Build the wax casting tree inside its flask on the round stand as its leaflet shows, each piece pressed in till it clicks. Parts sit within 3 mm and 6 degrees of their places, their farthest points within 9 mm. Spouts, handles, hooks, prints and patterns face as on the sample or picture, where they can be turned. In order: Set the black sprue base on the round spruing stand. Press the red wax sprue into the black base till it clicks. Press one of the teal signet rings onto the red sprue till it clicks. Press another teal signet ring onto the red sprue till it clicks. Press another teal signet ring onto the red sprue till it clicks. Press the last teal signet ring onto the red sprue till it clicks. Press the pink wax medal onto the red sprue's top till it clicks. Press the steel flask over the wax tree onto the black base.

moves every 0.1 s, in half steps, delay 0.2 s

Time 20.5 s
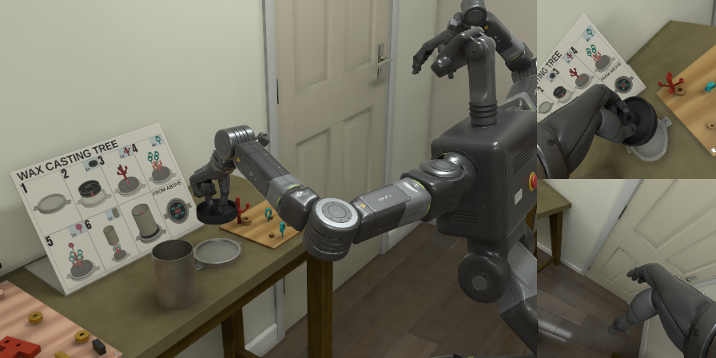C524 R628628723500600500422500562096t515488623i521606624m504606625r487607622l472604602e704633719 L466673584499600501570501428013t515473624i515435625m507455563r490457556l478458551e531647510

L499566492500498500500
L500538498
L500514500
L502508500
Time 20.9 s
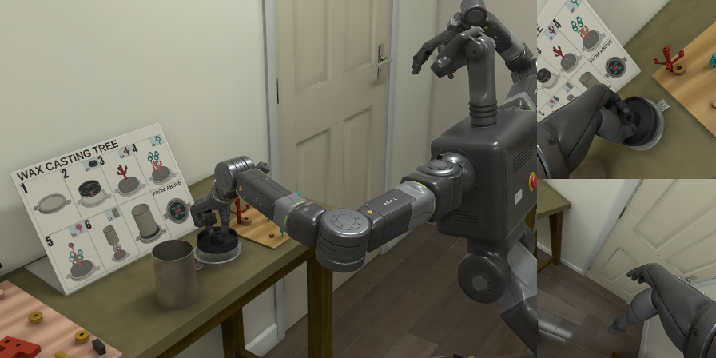C524 R628628723500600500422500562096t515488623i521606624m504606625r487607622l472604602e704633719 L466686581500600500571500429013t515473624i515436625m507455563r490457556l478458551e534649506

L502506500
hold
L500500500
hold
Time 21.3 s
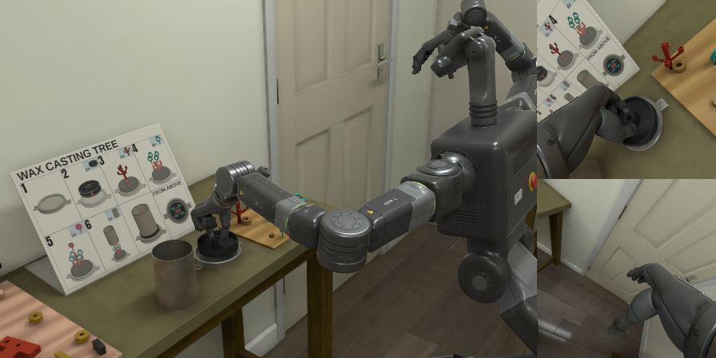C524 R628628724500600500422500562096t515488623i521606624m504606625r487607622l472604602e704633719 L466688581500600500571500429013t515473624i515436625m507455563r490457556l478458551e535649506

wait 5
L501498504
hold
hold
L502496500
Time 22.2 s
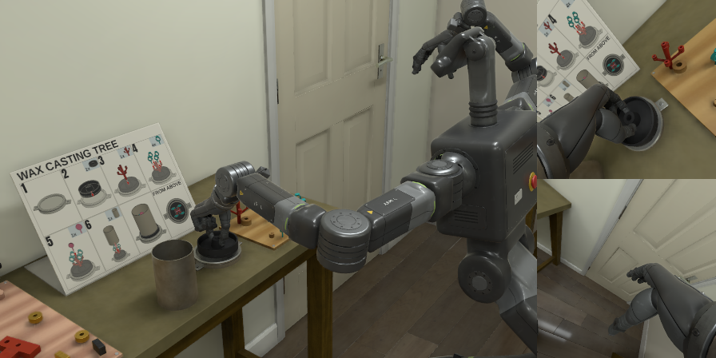C524 R628628724500600500422500562096t515488623i521606624m504606625r487607622l472604602e704633719 L466688581500600500571500429013t515473624i515436625m507455563r490457556l478458551e534649506

hold
hold
L498500498500500502500
L495504497
L497506496
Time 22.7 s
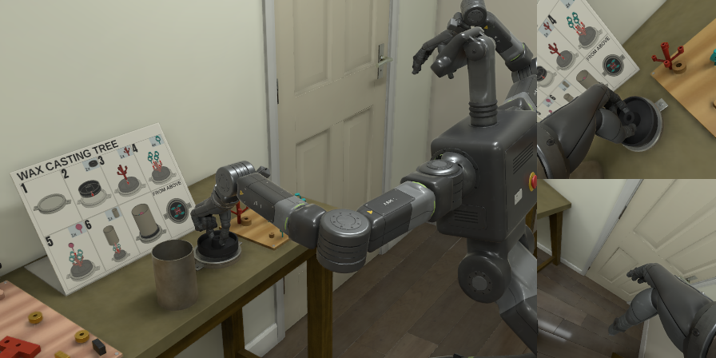C524 R628628724500600500422500562096t515488623i521606624m504606625r487607622l472604602e704633719 L466688581500600501571500429013t515473624i515436625m507455563r490457556l478458551e534649506

L500504500
L500504502
L500506502
L500506500
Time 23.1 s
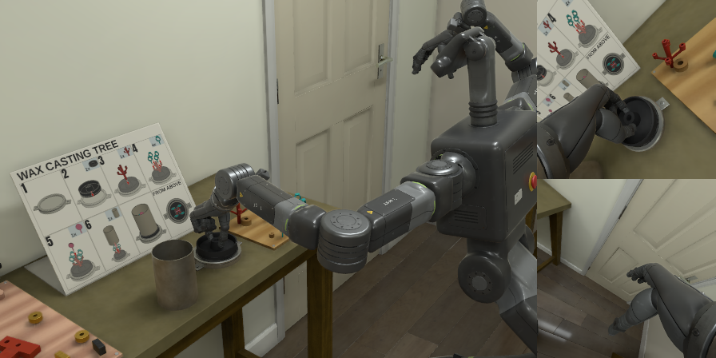C524 R628628723500600500422500562096t515488623i521606624m504606625r487607622l472604602e704633719 L465689581499600501571501429013t515473624i515436625m507455563r490457556l478458551e534649506

L502506500
L502504500
hold
L500498500t502482495
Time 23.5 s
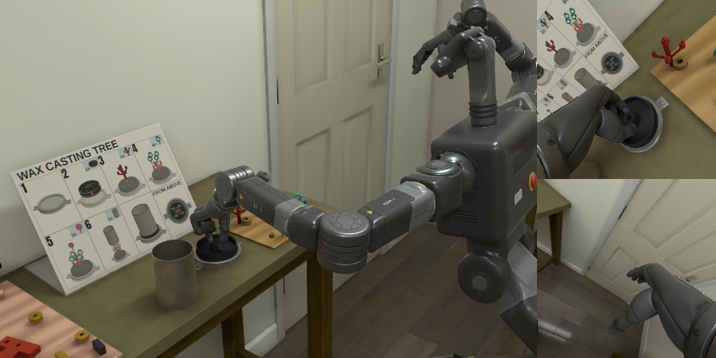C524 R628628724500600500422500562096t515488623i521606624m504606625r487607622l472604602e704633719 L465691581499600501571501429013t515473624i515436625m507455563r490457556l478458551e535649506

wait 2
Lt501491498i501509498
Lt499500500i500500501
Lt500501500i500499500
Lt500501500i500499500
Lt500502500i500498499
Lt500502500i500498500
Lt500508500i500492500m500501504r500500503l500502503
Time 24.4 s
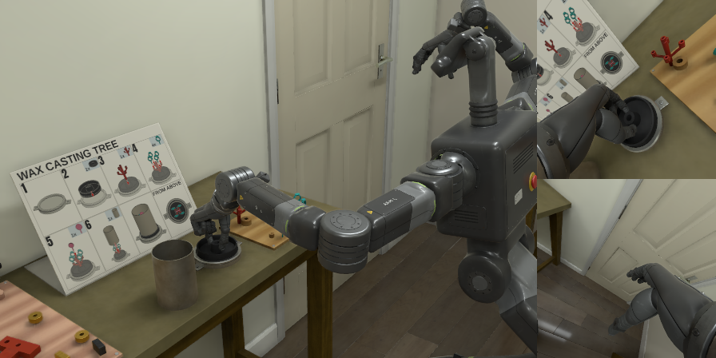C524 R628628724500600500422500562096t515488623i521606624m504606625r487607622l472604602e704633719 L465691581499600501571501429016t515475624i515433626m507455563r490457556l478458551e535649506

Lt500506500m500500506r500501504l500501503
Lt500504500m500500506r500503505l500501503
Lm500500506r500502505l501502504
Lm500501505r500500504
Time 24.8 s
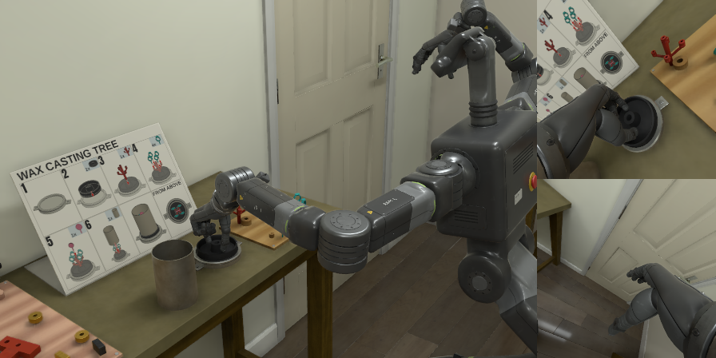C524 R628628724500600500422500562096t515488623i521606624m504606625r487607622l472604602e704633719 L465691581499600501571501429026t515481624i515425626m507455569r490459560l478459554e535649506

Lr500499503l501501503
Lr500500502
Lr500500502l500500502
Lm500500501
Lr500500501
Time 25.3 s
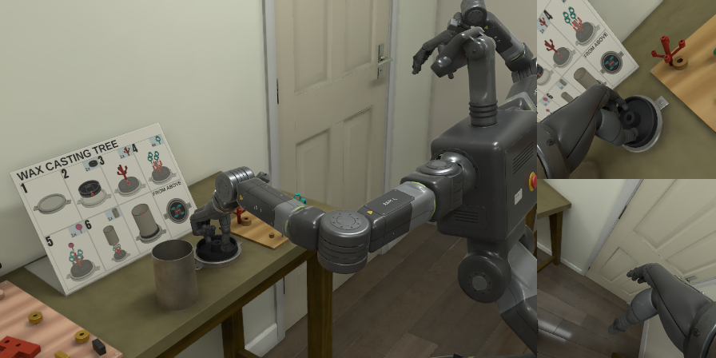C524 R628628724500600500422500562096t515488623i521606624m504606625r487607622l472604602e704633719 L465691581499600501571501429026t515482624i515425626m507456574r490459566l478461559e535649506

hold
L502496500
L502488502
L503476504t500497500i500504500
L504456512498504500500t500495500i500507500
L508438521498508500500t500495500
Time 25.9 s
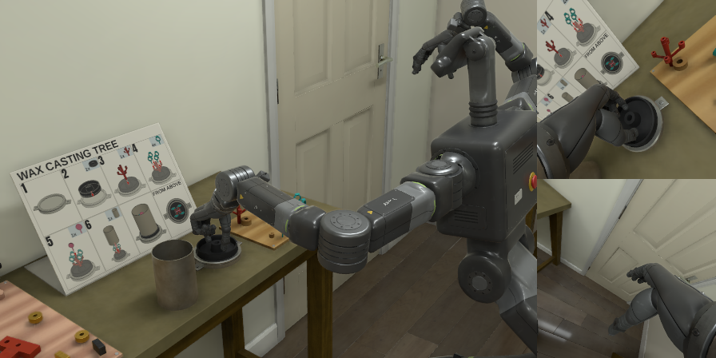C524 R628628723500600500422500562096t515488623i521606624m504606625r487607622l472604602e704633719 L465689581499600501571501429025t515481624i515426626m507456574r490459566l478461559e534649506

L514420538500514500500t500495500i500505500
L521416553500520500500t500496500e471482533
L526424571500526500500t500498500i500504499e464476542
L530442582500530500500t501492498i501510497m500500498r500500498l501500499
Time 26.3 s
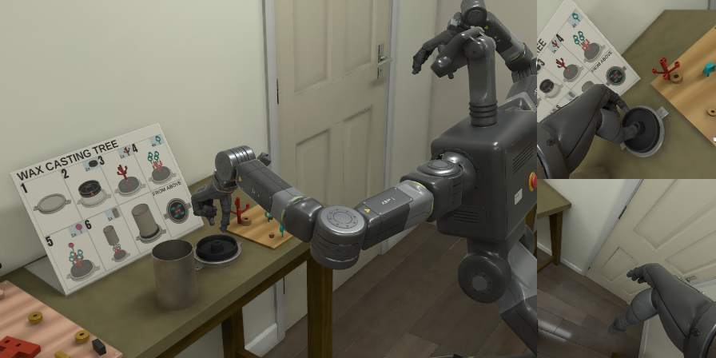C524 R628628723500600500422500562096t515488623i521606624m504606625r487607622l472604602e704633719 L468676587499600500564501424016t515475624i515433626m507456574r490459566l478461559e531647510

L534474592500532498500t500498500i500500499m499500500r500501500l501500501
L535498598500532498500r500500501
L533518590500526498500m500500501r500500501l500500501
L529524576500518500500
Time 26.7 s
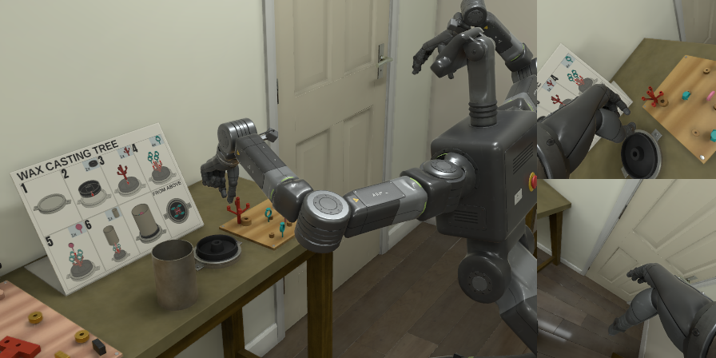C524 R628628724500600500422500562096t515488623i521606624m504606625r487607622l472604602e704633719 L474669604500600500547500412011t515472624i516436624m506456574r490460566l479461560e523644520

L521518551500510500500
L511510531i500499501
L506504513
L503502506
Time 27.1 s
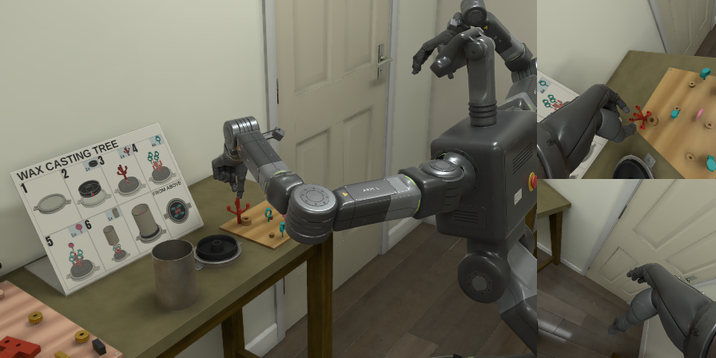C524 R628628724500600500422500562096t515488623i521606624m504606625r487607622l472604602e704633719 L478673616500600500539500408013t515473625i515434625m506456574r490460566l479461560e520645527

hold
hold
hold
L500504502
L499512506500502502500
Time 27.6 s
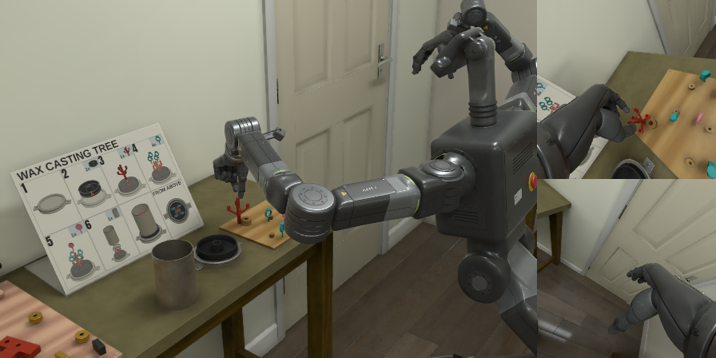C524 R628628724500600500422500562096t515488623i521606624m504606625r487607622l472604602e704633719 L478673617500600500539500408013t515473625i516433626m506456574r490460566l479461560e520645527

L499520506
L499524504
L500522500
L500518500
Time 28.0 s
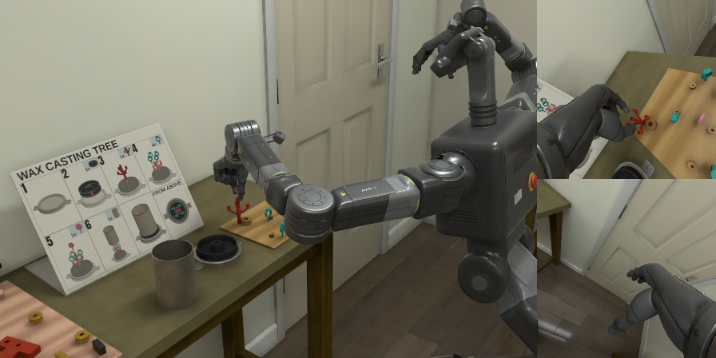C524 R628628724500600500422500562096t515488623i521606624m504606625r487607622l472604602e704633719 L478677618499600500539500408013t515473625i516433626m506456574r490460566l479461560e519646528

hold
hold
hold
Lt500494500i500505500
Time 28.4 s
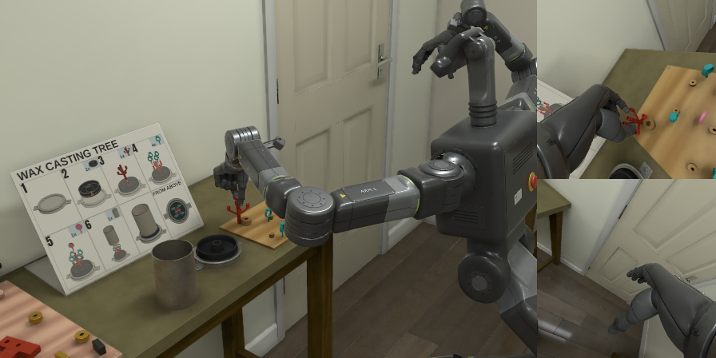C524 R628628724500600500422500562096t515488623i521606624m504606625r487607622l472604602e704633719 L477679618499600500539500408013t515473625i516433626m506456574r490460566l479461560e519647527

hold
Lt500495500i500506500
Lt500495500i500506500
Lt500495500i501506500
Lt500495500i501506500
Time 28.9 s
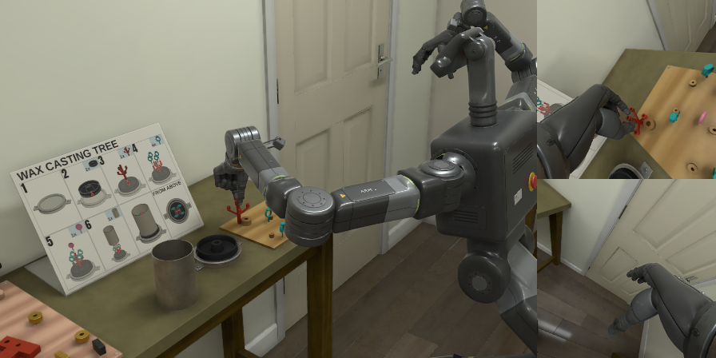C524 R628628724500600500422500562096t515488623i521606624m504606625r487607622l472604602e704633719 L477679618499600500539500408003t515466625i516440626m506456574r490460566l479461560e519647527

Lt500499499i500503499
Lt500495498i500506498m500500499r500500499l500500499
Lt501490496i502510496m500500497r500500497l501500497
Lt501489496
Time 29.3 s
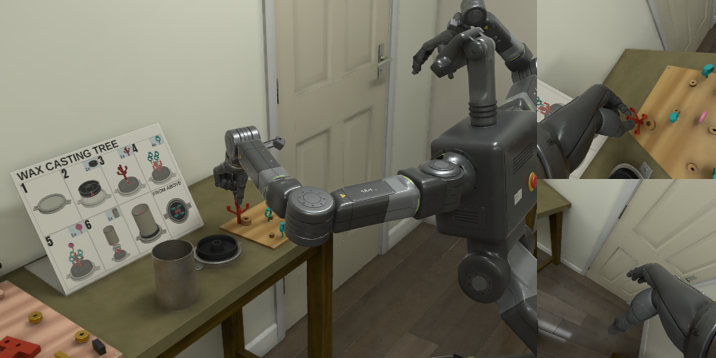C524 R628628724500600500422500562096t515488623i521606624m504606625r487607622l472604602e704633719 L477679618499600500539500408000t515465624i516443626m506456574r490460566l479461559e519647527

L502496498i502510497m500500497r500500497l501499497
L502490498t501490497m500500497r500500497l501500497
L502476498i501511496m500500497r500500497l500500498
L500462498m500500497r500500497l500500498
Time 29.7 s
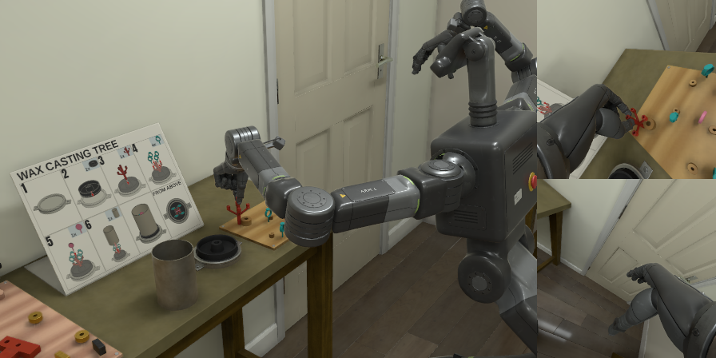C524 R628628724500600500422500562096t515488623i521606624m504606625r487607622l472604602e704633719 L478679618499600500539500408000t515463624i517443626m506456570r490460562l479461556e520647527

L499458496t501492498i501509497m500500497r500500497l500500498
L499464492t501495499i500505498m500500497l500499498e500482502
L499478492i500504499r500499499l500499499
L499488494m500499500r499498500l500499501
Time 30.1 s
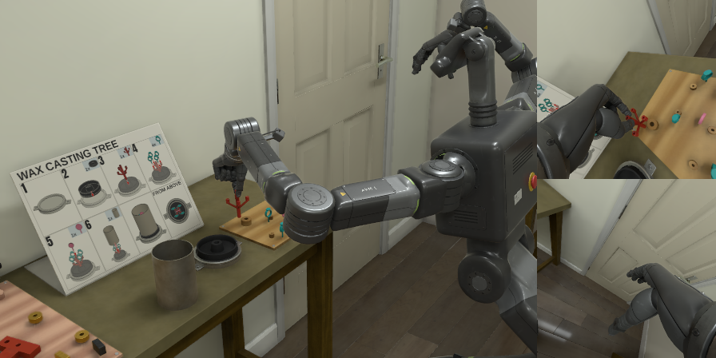C524 R628628724500600500422500562096t515488623i521606624m504606625r487607622l472604602e704633719 L477672618499600500539500408000t515464624i516444626m507456566r490460559l479460553e519645528

Lm500500501r499499501
Lt501495499i501505498
hold
hold
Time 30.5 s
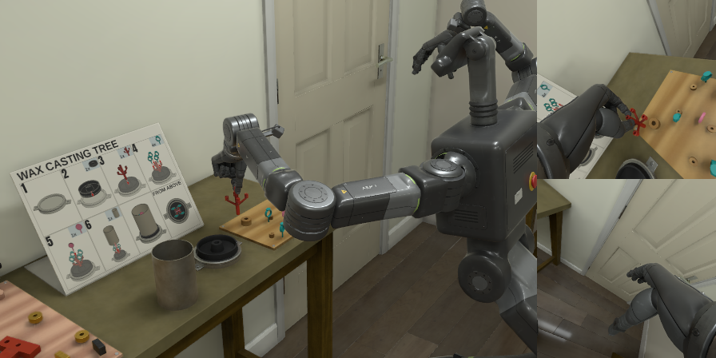C524 R628628724500600500422500562096t515488623i521606624m504606625r487607622l472604602e704633719 L477671617499600500539500408000t515464624i516443626m507456566r490459559l478459554e520644528

L498496490m500500501
L496494476502502500500i501506498
L488490455t501494498
L481490436504504501500m500500499
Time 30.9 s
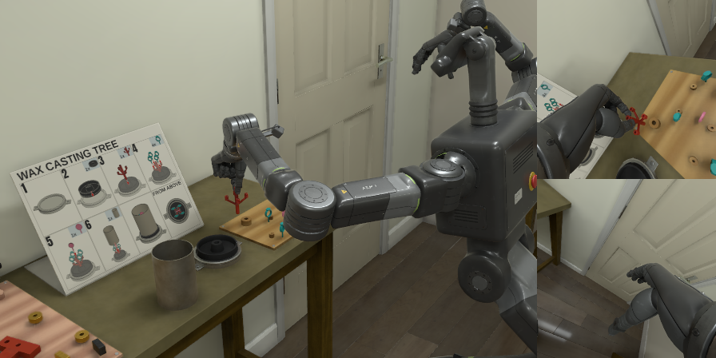C524 R628628724500600500422500562096t515488623i521606624m504606625r487607622l472604602e704633719 L477671615499600500538500408000t515464625i516443625m507456567r490459559l478459554e520644527

L477488421506508501500
L473490411506510501500
L472490407506510501500
L472492407506508501500
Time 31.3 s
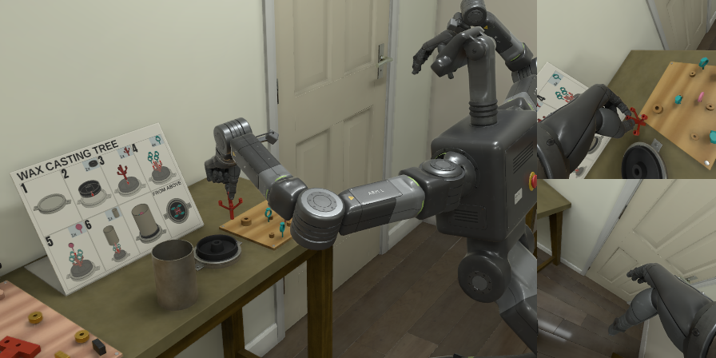C524 R628628724500600500422500562096t515488623i521606624m504606625r487607622l472604602e704633719 L472669602499600504534504406000t515464624i516443625m507456567r490459559l478459554e524645519

L474498415506508501500t501495499i500504499
L477500425504506501500m500500501
L486506450502506502500r500500501
L491508471
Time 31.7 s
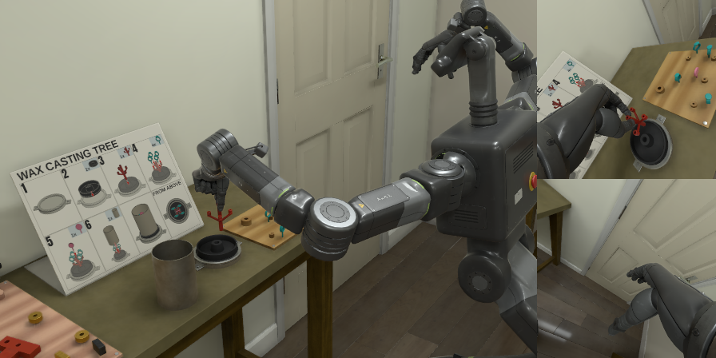C524 R628628723500600500422500562096t515488623i521606624m504606625r487607622l472604602e704633719 L467668585498600508529508405000t516464625i516443626m507456567r490459559l478459554e529647512

L496506488
L499502496502500500500
Li501506498
hold
